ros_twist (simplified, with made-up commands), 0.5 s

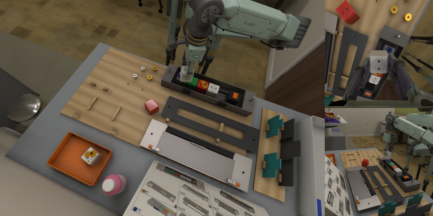R 517 1 150, 1 0 -100, -97 -23 -1, 44. Base. Camera 920 -17 624, -42 -7 -90, -24 97 4

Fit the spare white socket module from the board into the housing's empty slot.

twist: {linear: {x: -0.006, y: 0.230, z: -0.037}, angular: {x: 0.00, y: 0.01, z: -0.49}}
gripper: {position: 0.039}
cmd_vel: {linear: {x: 0.000, y: 0.000}, angular: {z: 0.000}}
